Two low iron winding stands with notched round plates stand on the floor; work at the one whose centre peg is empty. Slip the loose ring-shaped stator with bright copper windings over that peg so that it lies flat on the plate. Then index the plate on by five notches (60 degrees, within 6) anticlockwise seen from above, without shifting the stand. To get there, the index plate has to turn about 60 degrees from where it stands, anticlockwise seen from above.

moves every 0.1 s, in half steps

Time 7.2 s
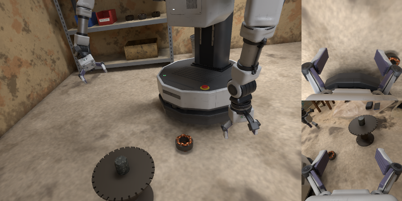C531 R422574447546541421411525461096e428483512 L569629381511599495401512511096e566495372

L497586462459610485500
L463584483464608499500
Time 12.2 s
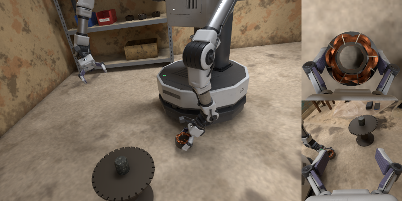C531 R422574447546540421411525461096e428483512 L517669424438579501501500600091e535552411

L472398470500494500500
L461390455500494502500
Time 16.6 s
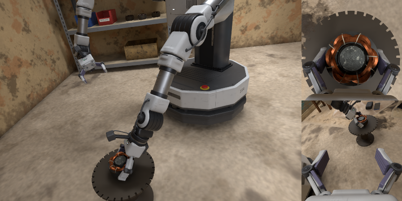C531 R422574447546540421411525461096e428482512 L452627357439578485476500597091e525527403

hold
L504502504500500500510
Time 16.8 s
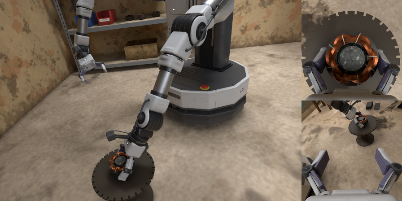C531 R422574447546540421411525461096e428482512 L452627357439578485476500597091e525527403

hold
hold
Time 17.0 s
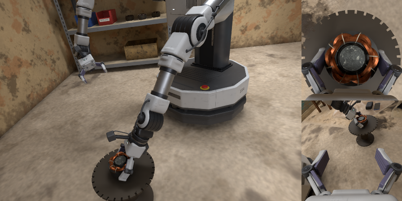C531 R422574447546540421411525461096e428483512 L452628357439578485476500597096e526528403

hold
L506496504
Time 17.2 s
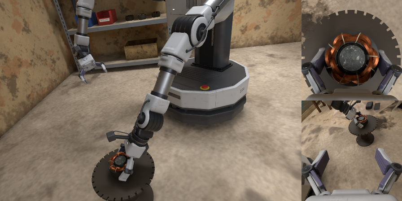C531 R422574447546540421411525461096e428483512 L453628357439578485476500597096e526528403

L521488507
L537478511502500500500
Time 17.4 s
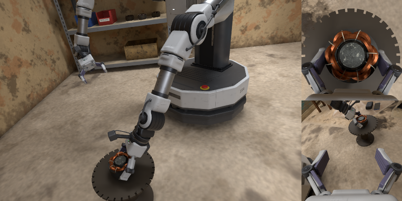C531 R422574447546540421411525461096e428483512 L454627357439578485476500597096e525526402

L557470516504498502500
L572466519510494505488
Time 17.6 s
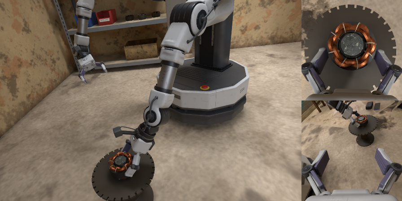C531 R422574447546540421411525461096e428483512 L460624359439578485475498597096e525519400

L581468516527484516500
L583472514546476527460
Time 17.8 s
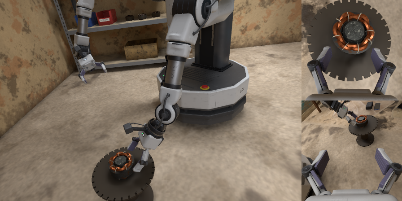C531 R422574447546540421411525461096e428483512 L468621360435575489469487594080e527511396

L581482510556470532463
L573488507559468534469
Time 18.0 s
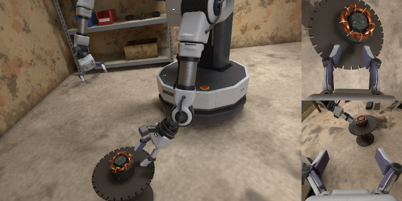C531 R422574447546540421411525461096e428483512 L475619361428569495462467586041e532509391

L568492503561468536500
L566492501561468536500
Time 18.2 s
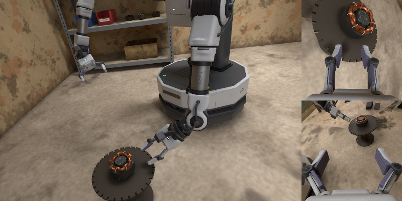C531 R422574447546540421411525461096e428483512 L481619361420561500459446573042e537511387

L566496501561468536500
L564502501561466536500
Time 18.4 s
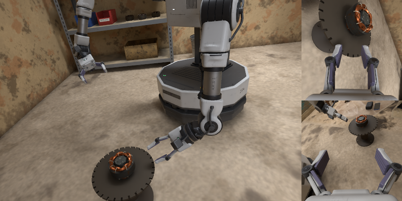C531 R422574447546540421411525461096e428483512 L487619361414551502459429556042e543515384

L558518502559466536500
L550534500559466536500
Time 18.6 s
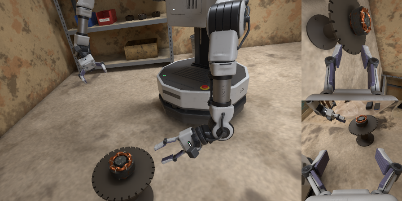C531 R422574447546541421411525461096e428483512 L492620361409541500462415537042e547521383

L526554500559468536500
L500562498557470534500
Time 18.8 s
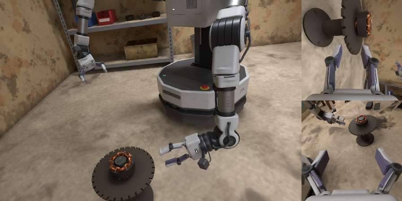C531 R422574447546541421411525461096e428483512 L495626361405530497470406515042e550532386

L464552499542476527500
L440530498523484516500
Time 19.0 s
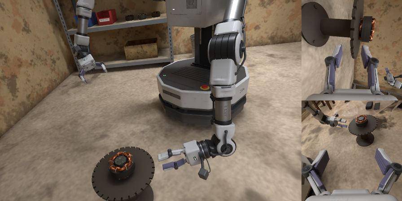C531 R422574447546541421411525461096e428483512 L490631360403523494477403501042e552544392

L436512499511492507500
L450504500
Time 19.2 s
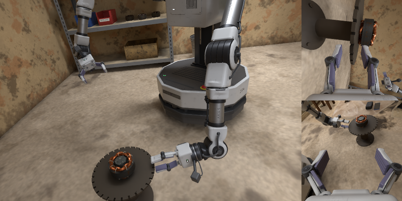C531 R422574447546541421411525461096e428483512 L484632360402521493479402498042e551550397

L472502500
hold
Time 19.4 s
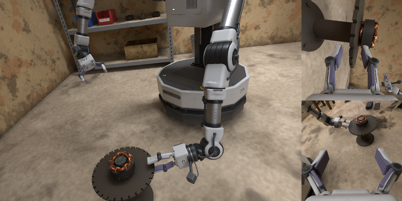C531 R422574447546541421411525461096e428483512 L482632360403521493479402498042e550552399

L498498500
hold
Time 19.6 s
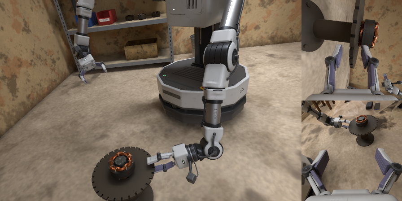C531 R422574447546541421411525461096e428483512 L482632360403521492479402498042e550552399

hold
L498496500498500500486
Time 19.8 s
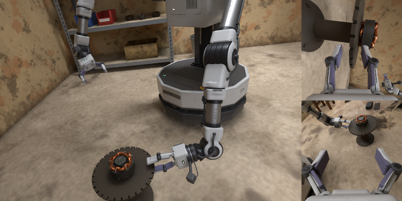C531 R422574447546540421411525461096e428483512 L482633360403521492479402498042e550552399

L496496498498500500466
hold
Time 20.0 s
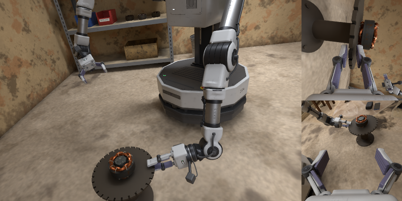C531 R422574447546540421411525461096e428483512 L481632360403521492479402498011e550552399

hold
hold
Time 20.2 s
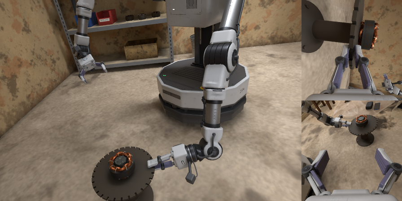C531 R422574447546541421411525461096e428483512 L481632360402521492480402498011e551553399

L500496502500498500500
L499496510500488500496
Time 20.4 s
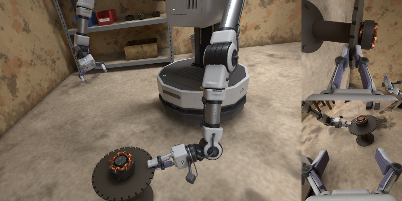C531 R422574447546541421411525461096e428483512 L481632360402520491480402498011e550553400

L495496520500478500500
L492496531500468498500
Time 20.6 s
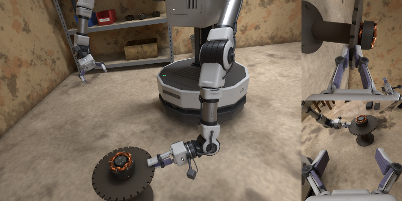C531 R422574447546541421411525461096e428483512 L481632362404519482481402497011e547550399

L489496537500464496500
L485496541500460496500
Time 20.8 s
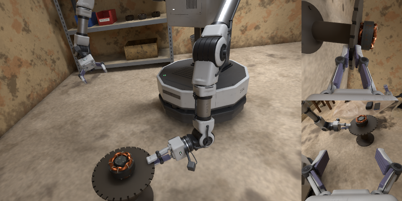C531 R422574447546540421411525461096e428483512 L480632366407520469481402494011e542546400

L483496539500460498500
L479496538500460498500
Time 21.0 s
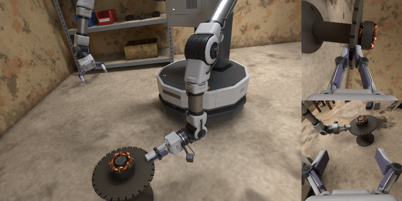C531 R422574447546540421411525461096e428483512 L479632369412519456483402491011e536544404

L476496536500460498500
L474496534502460498500
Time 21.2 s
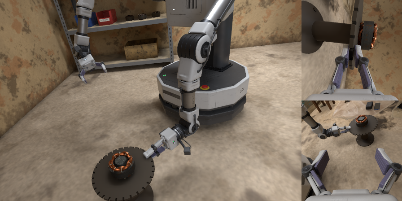C531 R422574447546540421411525461096e428483512 L477632373419519444484402489011e530544409

L472496532502460498500
L470496530502460498500
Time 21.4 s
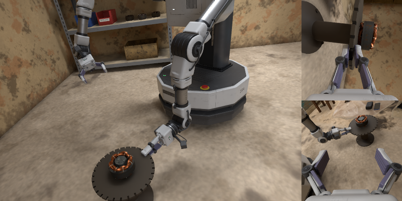C531 R422574447546540421411525461096e428483512 L475632376428519433486402487011e525544415

L466496529502458498500
L466498527502458498500
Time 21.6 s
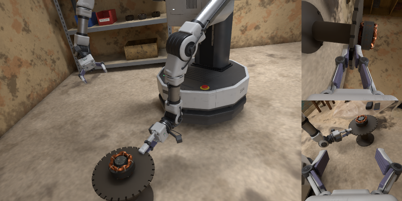C531 R422574447546540421411525461096e428483512 L472632378439520423488402485011e521544421

L464498523502460498500
L467498518502466498500
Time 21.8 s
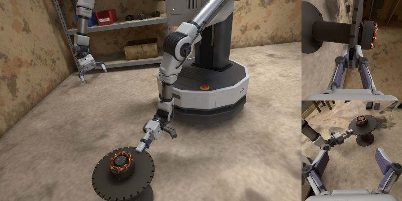C531 R422574447546540421411525461096e428483512 L469632381450519416490402483011e519546428

L473498512502472498500
L484498507502484500500
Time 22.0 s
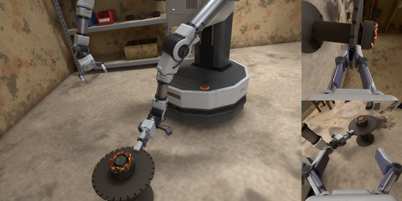C531 R422574447546540421411525461096e428483512 L466632382459519411492402483011e518548433

hold
L498498498
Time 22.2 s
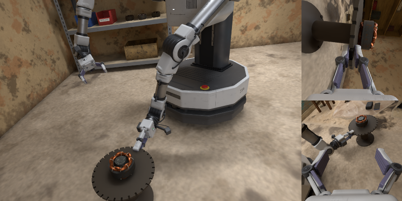C531 R422574447546540421411525461096e428483512 L466632382459519411492402483011e518549435

hold
hold
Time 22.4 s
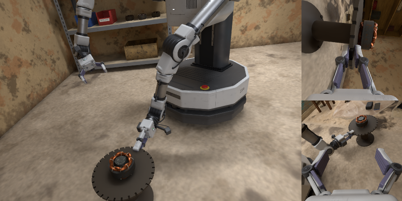C531 R422574447546540421411525461096e428483512 L466632382459519411492402483011e518549435

L498498498502502498519
hold
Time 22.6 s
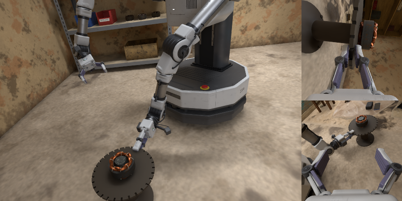C531 R422574447546540421411525461096e428483512 L466632382459520411491402482020e518549435

hold
hold
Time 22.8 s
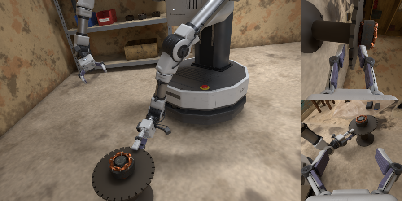C531 R422574447546540421411525461096e428483512 L466632382459520411491402482030e518549434

L509498511502502500536
L522498532500504502500
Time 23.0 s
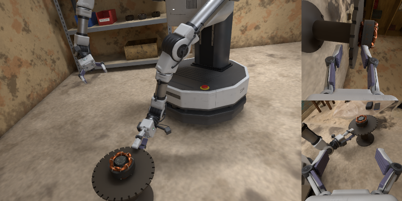C531 R422574447546540421411525461096e428483512 L467632383458521412491402482052e517548434

L542492551500512502540
L560484558500520500532
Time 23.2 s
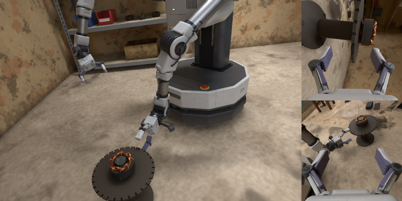C531 R422574447546540421411525461096e428483512 L471632389454520414490402482084e516545434

L564462548500522500500
L552434530500520500500
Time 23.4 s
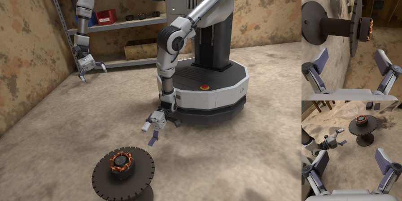C531 R422574447546540421411525461096e428483512 L477628393447521418489402482096e513540432

L533418514498512502500
L518420505498506500500
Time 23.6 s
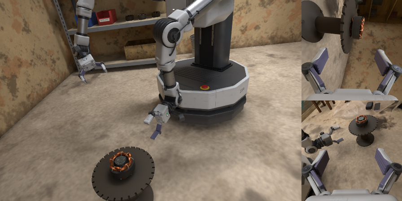C531 R422574447546540421411525461096e428483512 L480620395444521420488402483096e510532430

L508444501
L502470500
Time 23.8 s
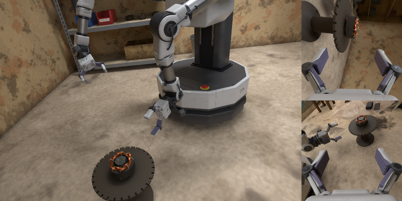C531 R422574447546540421411525461096e428483512 L481615395444521420488402483096e508526430

hold
hold
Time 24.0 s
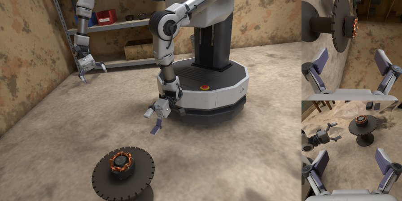C531 R422574447546540421411525461096e428483512 L481614395444521420488402483096e507525430

hold
hold
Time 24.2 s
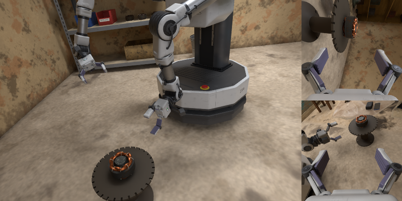C531 R422574447546540421411525461096e428483512 L481614395444521420488402483096e507525430

hold
L500500498
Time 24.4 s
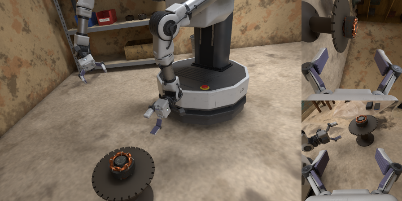C531 R422574447546540421411525461096e428483512 L481614395444520420488402484096e507525430

hold
L500500498
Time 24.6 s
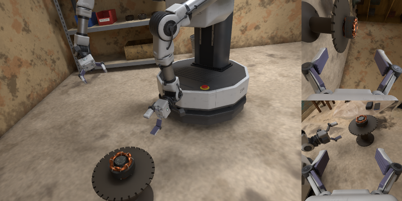C531 R422574447546540421411525461096e428483512 L481615394444520420488402484096e507525430

hold
L500498500
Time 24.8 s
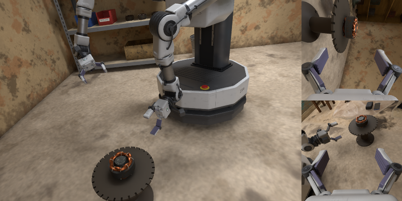C531 R422574447546540421411525461096e428483512 L481615394444520420488402484096e507525430

hold
hold
